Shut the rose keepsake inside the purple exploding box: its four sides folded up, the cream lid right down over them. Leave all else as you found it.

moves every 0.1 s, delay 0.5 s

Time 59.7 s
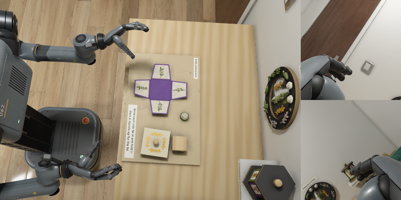C573 R462736270577505564564481425096t517487622i529606624m506607625r482607621e326742235 L488730380590515458456532416096t517513622i529394624m506393625r482393621e351758386

hold
B502500505
B508500519
B515501537
R503501501 L502501501 B521501554
L502502502 B525501563
R502500502 B527502565
L499500501 B526502562
B522501552
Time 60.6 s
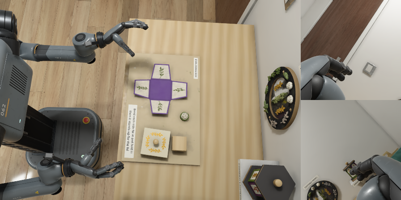C573 R464735273575505566566481427096t517487622i529606623m506607625r482607621e328742234 L487730384591514461459533415096t517513622i529394624m506393625r482393621e351758385

B516501537
L499499499 B509500521
R497499498 L499498498
R497499497 L500498498
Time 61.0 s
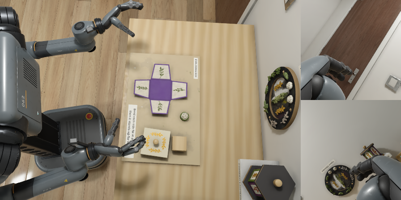C573 R483736295561505579579481441096t517487622i529606623m506607625r482607621e354742231 L484731408597515479475532409096t517513622i529394624m506393625r482393621e349758384

hold
hold
hold
hold
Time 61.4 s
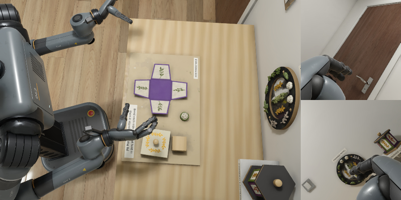C573 R491736308553506585584481449096t517487622i529606623m506607625r482607621e372742232 L481731421598515488484532407096t517513622i529394623m506393625r482393621e348758382

R500500500 L499500500
hold
hold
hold
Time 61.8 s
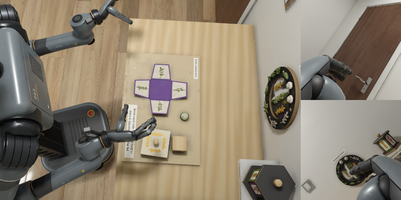C573 R490735306553505585584481449096t517487622i529606623m506607625r482607621e371741231 L481730420598515488484532407096t517513622i529394623m506393625r482393621e349758383

Lm500501500
Lm500515500r501508501
Lm500547486r503537497
Li500501500m500555466r505562472
Lm500541455r504554453
Lm500517466r501526453
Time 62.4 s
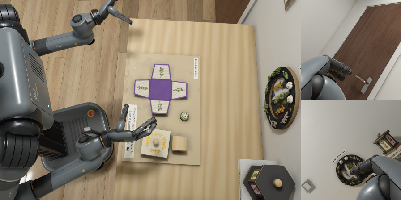C573 R490736307553505585584481449096t517487622i529606623m506607625r482607621e371742231 L481730420598515488484532407096t517513622i529394623m506393625r482393621e348758382

hold
Lm500501494
Lr500500496
Rm500499500 Lr500500498
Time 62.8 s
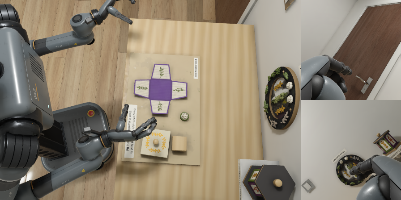C573 R490736307553505585584481449096t517487622i529606623m506607625r482607621e371742231 L481730420598515488484532407079t517513622i529395624m506439610r486434615e348758382

Rm500485500r501492501
Rm500453486r503463497
Ri500499500m500445466r505438472
Rm500459455r504448451
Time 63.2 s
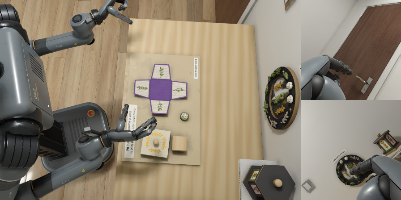C573 R490736307553505585584481449096t517487622i529606623m506607625r482607621e371742231 L481730420598515488484532407071t517513622i529395624m506456576r487460569e348758382

Rm500483466r501474456
Rr500494477
Rm500499494
Rr500500495
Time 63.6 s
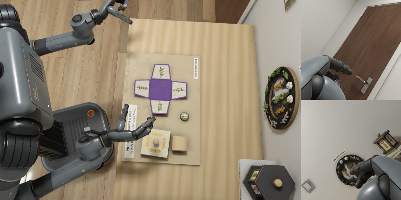C573 R490736307553505585584481449085t517487622i529606624m506572618r484580621e371742231 L481730420598515488484532407071t517513622i529395624m506456575r487460567e348758382

R501500500503498501500t500505502i499490502r500501495 L500501499t500495502i499510502
R502501501507496502500t500511502i498484502 L501502496500500502500t500489502i498516502
R504502501513492504500i499485501 L502504492499501504500i499515501
R507502502519488508500t500511500i499490499 L503506489499501505500t500489500i499511499
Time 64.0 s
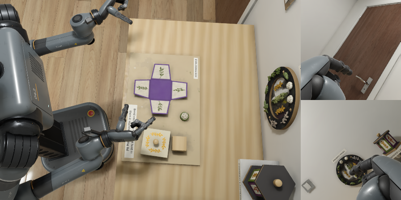C573 R490736307553505585584481449071t517487622i529605624m506544576r487539572e371742231 L481730420598515488484532407071t517513622i529395624m506456575r487460567e348758382

R508503504523486511500t500511500i499490500 L504509487499501506500t500490500i499510500
R509504504526486514500t500510500i499488500 L504509486499501506500t500490500i499512500
R508503504527487518500t500511500i499488500 L504509486499501506500t500489500i499512500e500498514
R507503505527488521500t500510500i499488500 L503508486499501507500t500490500i499512500e501498514
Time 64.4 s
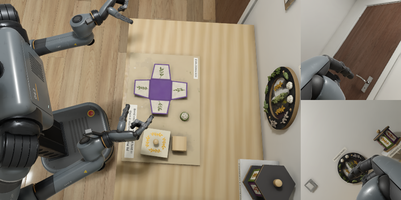C573 R490736307549500587586486451057t517495624i528592626m506544575r487540567e375741228 L481731419598517488483532407057t517505624i528408626m506456575r487460567e348758383

R506503506528490523500t500509500i499488500 L503508486499502507500t500491500i499512500e503499511
R507504507528493526500t500508500i499488500 L504509486499502506500t500492500i499512500e504500508
R507504507528495529500t500508500i499488500 L504509486499501506500t500491500i499512500
R506505508528496530500t500510500i500494500 L503508486499501507500t500490500i500506500
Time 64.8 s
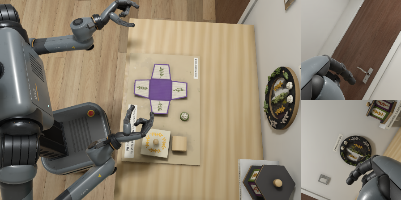C573 R493736308535478591594511467040t517506624i527580625m506544575r487540567e396731211 L482735414596524486480529407040t517494624i527420625m506456575r487460567e347757387

R505505509527498531500t500511500i500495500 L503508486499501507500t500488500i500504500
R506504510527499533500t500512500 L504508486499501507500t500488500
R507504510527500533500t500504499i499494498 L504509486499501506500t500496499i499506498
R507505510525500533500t501515495i499484493m500500498r500500498e501514511 L504508486499502506500t501486495i498516493m500500498r500500498e508502504
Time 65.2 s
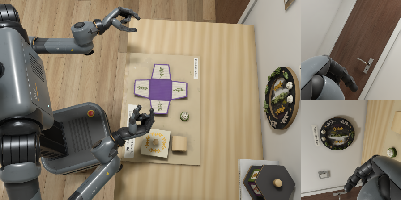C573 R497736311536450579583555498019t517519624i525563625m506544575r487540567e409727207 L484739407593533484475525407019t517482624i525437625m506456575r487460567e348757392

R508506510524500533500t500504500i500501500m500499500r500500501e521497499 L504508486498502506500t500496500i500499500m500501500r500499500e509502504
R509508509522501534500t501507499i500497499m500500499r500500499e533487493 L504509486499501507500t501492498i500504498m500500499r500500499e510502502
R511508509521501535500t500499500i500502501m500500497r500500497e536484494 L505509486499501507500t500499500i500499501m500500497r500500497
R511508510519501535500t499498501i500505502m500500501r500500501e537483495 L504509486499501507500t499502501i500495502m500500501r500500501
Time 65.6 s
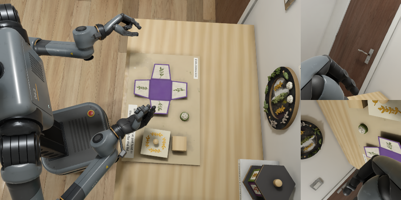C573 R500738314560443556550582530003t517531624i524557625m506544575r487540567e408733211 L485743400589543482471521407002t517468624i524443625m506456575r487460567e351757393

R512508511518501535500r500500502e537481497 L504509486499501506500
R513509511517502535500t500499501 L504508486499501506500t500502501
R514508511515503535500i500501500 L504508486499502507500
R515508512514504535500 L504509486499502507500
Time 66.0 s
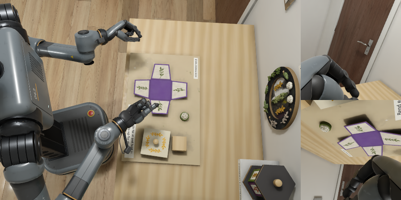C573 R505741318585462538509580560000t517538623i524551623m506544574r487540566e414735213 L487747394584550480467517407000t517461622i524449623m506456574r487460566e355758394

R516508512514506535500 L504509486498501506500
R516508513513509535500 L504509486498501506500
R517507514513512535500 L504509486499501507500
R518508514513514535500 L505508486499501507500e515504497
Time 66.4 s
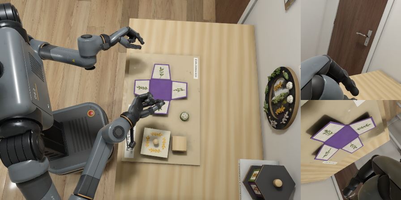C573 R510745322595494530479560578000t516536624i524556625m506544575r487540567e429728212 L488751389579557478465513407000t516464623i524444625m506456575r487460567e360760393

R519508514514517535500 L505509486499502507500
R520507514514519535500 L504509486499502506500
R520508513514521534500 L504508486499501506500e513501497
R519510512514522534500 L504509485499501507500e517500506
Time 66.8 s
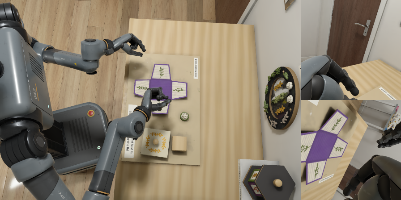C573 R517750327590536525465526590000t517536624i524556625m506544575r487540567e444720215 L490755382573564475462507408000t517464624i524443625m506456575r487459567e364761390

R519512511515523533500 L504509485499501507500e517500508
R518512511515523532500 L504510486499501506500e515501501
R517514509515522531500 L504510487499502506500e514501499
R517513508514520529500 L504509486498502507500e516499504
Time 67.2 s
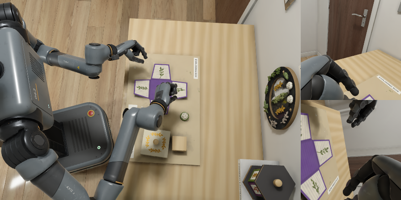C573 R525755332566573517485490598000t517536624i524556625m506544575r487540567e454723224 L491759376566570473460502409000t517464624i524443625m506456575r487459567e370763388

R518513508514518528500 L504510486498501507500e517497506
R518513509514515526500 L504510487499501506500e516498504
R517514509512512524500 L504511487499502506500e517498505
R517513509511510522500 L504510487499502507500e517497505
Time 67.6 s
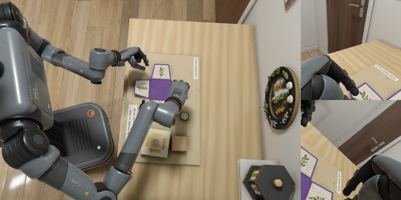C573 R532761338524594522534470589000t517536624i524556625m506544575r487540567e458730235 L493764369557577471458496409000t517464624i524443625m506456575r487459567e377763390

R518512508509508520500 L504511487499501507500e516498499
R517512508507505517500 L504511486499501507500e514498496
R515512508505503514500 L504510486499501506500e516497501
R514512508504503511500 L504510487499501506500e517496504
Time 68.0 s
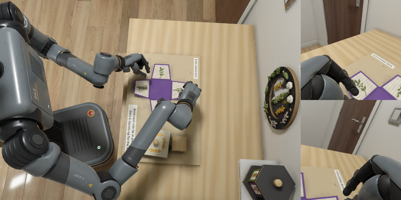C573 R539767342492591540566474571000t517536624i524556625m506544575r487540567e461735244 L494769363549581468457491410000t517464624i524443625m506456575r487459567e384762391

R511512507502503508500 L503509489499501506500e514497501
R507508505500502505500 L503506492499501504500e510497501
R504505502500501502500 L501504495499501503500e507498502
L500502498
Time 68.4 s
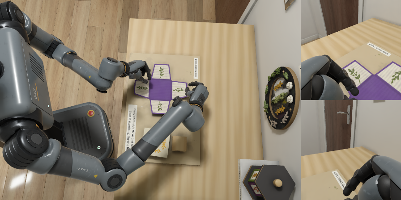C573 R545772347472580553578487561000t517536624i524556625m506544575r487540567e465735254 L496774357540585466457485411000t517464624i524443625m506456575r487459567e391761391

hold
hold
hold
hold
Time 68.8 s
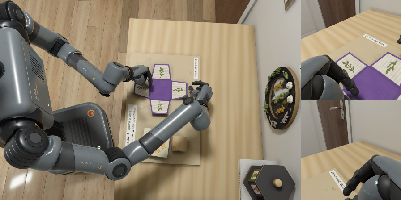C573 R549776349465575557581494558000t517536624i524556625m506544575r487540567e469733263 L497777353534587465457481412000t517464624i524443625m506456575r487459567e397760392

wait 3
R503506499 L503506502
R505513499 L507513504
R504515499 L508519503
R502515500 L507520501
R501514500 L504517499
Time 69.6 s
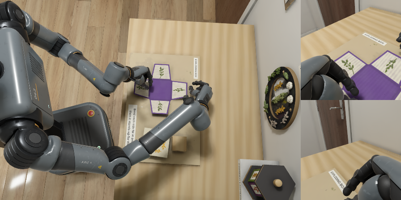C573 R549777349465574557581494558000t517536624i524556625m506544575r487540567e469733264 L497778353532588464457480412000t517464624i524443625m506456575r487459567e398760392

R499513500 L501512499
R497507500 L500507500
R495501500
R494492500499498500500 L499503500
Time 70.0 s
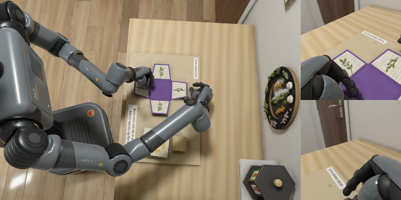C573 R550781349465574557581494558000t517536624i524556625m506544575r487540567e470732267 L499782354532588464457480412000t517464624i524443625m506456575r487459567e398760392

R493485501499496500500
R487480502498493501500 Li500498500
R480478502498491501500
R474480503498490501500
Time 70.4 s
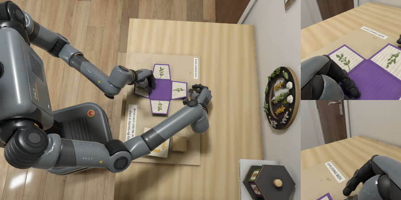C573 R550786349465574557581494558000t517536624i524556625m506544575r487540567e469733270 L501788354533587464457480412000t517464624i524444625m506456575r487459567e397760392

R469484503498490501500t500496501 Li500496501
R468489503498490501500t500499500
R468496503498489501500 Lt500499500
R471502504499489501500 Lt500495498i500503499m500500499r500500499
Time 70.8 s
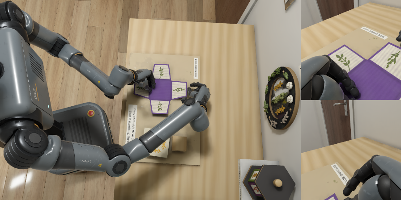C573 R547782349463575555579494561000t517537623i524556625m506544575r487540567e469733266 L501788354533587464457480412000t517464624i524445625m506456575r487459567e397760392

R476508503499491501500 Lt501490497i500507497m500500497r500500497
R486518502499495501500 Lt501488496i499510496
R495525501 Lt501488496i499509496m500500497r500500497
R503525500 Lt501489496i499509496m500500497r500500497
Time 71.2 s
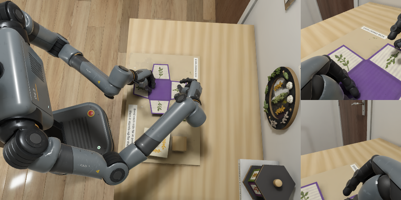C573 R534773350454577545568498573000t517536624i524556625m506544575r487540567e467734259 L500788353533587464457480412000t517464623i524444624m506456575r487459567e397760392

R507519500 L500501501t501490497i499508497m500500497r500500497
R505513499 L500498501t499505502i500494503m500500504r500500504
R500509499 L496492500
R498505499 L481484497498497498500t500505501r500500504e488502502
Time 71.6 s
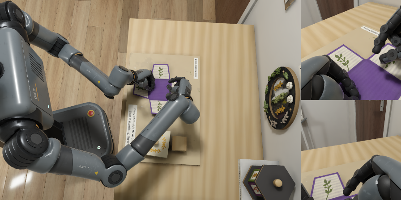C573 R523777351448577538559500581000t517536623i524556625m506544575r487540567e465736258 L500788353533587464457480412000t518459622i524448622m506456573r487459565e397760392

L465480494497494496500e473505502
L455485497495492495500e460506502
L452493501495491494500e453504503
Rt499499501 L458503503495491494500e454501504
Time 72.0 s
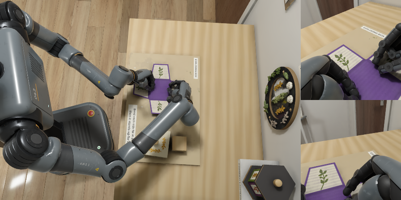C573 R525786351448576538558500581000t517536623i524556625m506544575r487540567e465737262 L500788354532588464457480412000t517459622i524448623m506456571r487460563e397760392

L469512502495491495500
L485518500495493496500
L498519499496495497500
Rt498498500 L506512500
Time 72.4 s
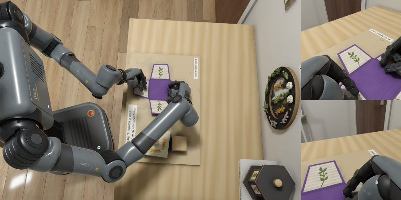C573 R524787351448577538558500581000t518537623i524556625m506544575r487540567e465738262 L488781352539584463462478410000t517464623i524443625m506456575r487460566e387761393

L509502500
L509492500500500499500
R500502500 L509485500501500499500
L513480499501500499500e517501499
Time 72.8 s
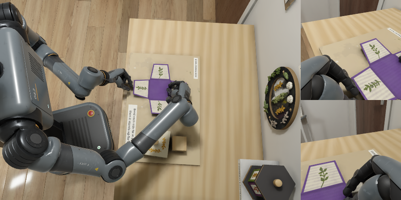C573 R524787351448577538558500581000t517537624i524556625m506544575r487540567e465738262 L475784353550578463472474408000t517464623i524443625m506456575r487460566e370762394

L518478499501501498500i500499500
L524479499502501498500
R500502500t498497500 L528483498502501498500
L530489498501501498500
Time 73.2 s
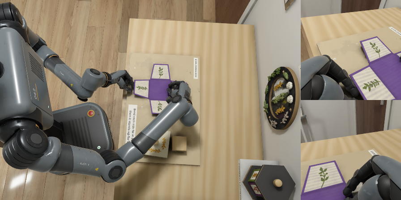C573 R524787351448577538558500581000t517537623i524556625m506544575r487540567e465738262 L478786353553576463474473407000t517464623i524444625m506456575r487460566e371762393

L530495498501501498500e529496504
Rt498497501 L524500498501501498500e528494512
R501502500 L518503499e519495510
R505499499 L510503500501500499500
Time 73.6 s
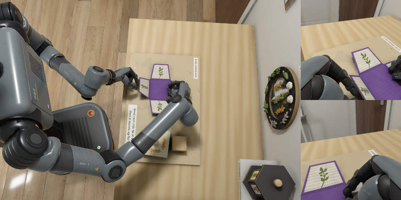C573 R524787351448577538558500581000t517537623i524556625m506544575r487540567e465738262 L485777352554576464472475407000t517464623i524444625m506456575r487460566e380762391

R510497499 L504502500
R514497499 Li500499500
R515498500t500501500 L501501500
R513500500t501502500 L502501500
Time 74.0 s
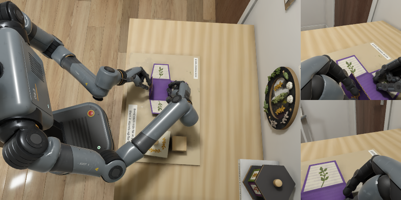C573 R524787351448577538558500581000t517536623i524556625m506544575r487540567e465738262 L497774351556575465471478407000t517464623i524443625m506456575r487460566e392761392

R511501500 L505502500
R506501500t501501500 L511503499500501499500i500501500
L517505498e516495504
L518510499e520493509
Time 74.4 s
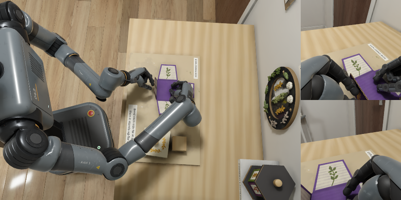C573 R527786351448577537558500581000t515534624i524556625m506544575r487540567e467736264 L500775351557575465471479407000t517464623i524443625m506456575r487460566e394760393

L516514501e516494506
L513515502e508497501
R501499500 L509515502e504498499
R505496499 L506514503e502499500
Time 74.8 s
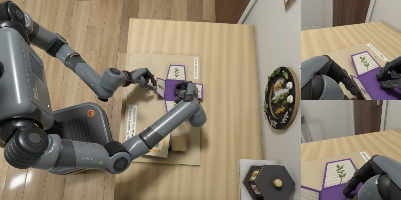C573 R532786351448576538558500581000t516536624i524556625m506544575r487540567e469733269 L502776351557574465470479407000t517464623i524443625m506456575r487460566e396760392

R508493500 L505513503
R506494500 L503508502
hold
hold
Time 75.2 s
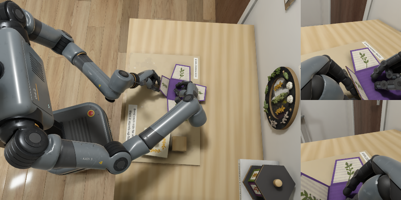C573 R532786351448577538558500581000t516536624i524556625m506544575r487540567e469733269 L510782351557574465470479407000t517464623i524444625m506456575r487460566e402758394

hold
R500500500
L499500501
R499503501 L493500502
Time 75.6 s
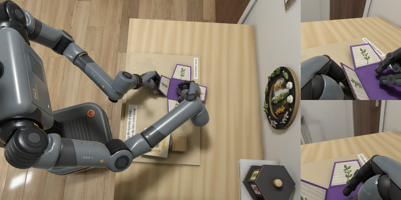C573 R535784351448576538558500581000t516536624i524556625m506544575r487540567e471731270 L512787352557574465470479407000t517464623i524444625m506456575r487460566e403757394

R498506500 L485500503
R498507500 L476500505
R499507500 L469498506e475503512
R500505501 L465495507e472502514
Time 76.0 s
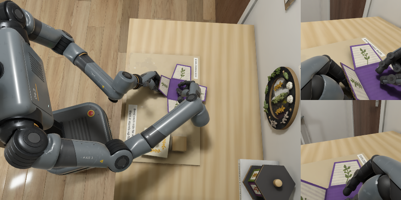C573 R535784350448577538558500581000t516536624i524556625m506544575r487540567e471731270 L512787352557574465470479407000t517464623i524444625m506456575r487460566e403757394

R499504501 L465493507e472501512
R496504501 L476493506501502502500
R492504501t499500499 L486492503502504503500
R485504502 L488487503503507505500
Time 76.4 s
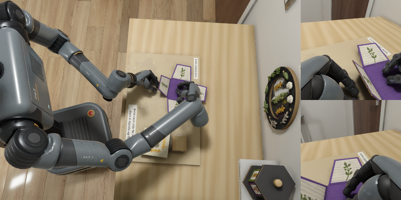C573 R534786351448576538558500581000t517536624i524556625m506544575r487540567e470732271 L504787354557574465470479407000t517464623i524444625m506456575r487460566e397759396

R478504504t498498500 L484483505503510507500
R470503505e487513477 L481482508503512507500
R465503505t498495502e486514476 L479484510504512507500
R463503505t498495502 L479486511504511508500
